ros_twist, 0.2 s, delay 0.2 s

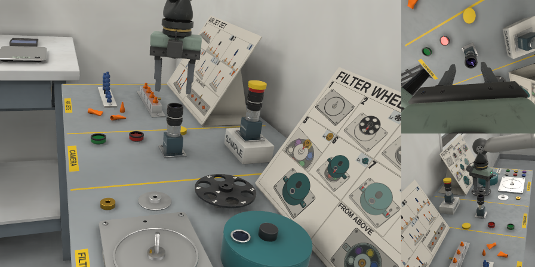R 686 172 1025, 0 0 -100, 94 -34 0, 60. Camera 431 -694 1292, 33 86 -39, 94 -32 9

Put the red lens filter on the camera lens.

twist: {linear: {x: -0.062, y: 0.073, z: -0.107}, angular: {x: 0.00, y: -0.01, z: 2.09}}
gripper: {position: 0.060}
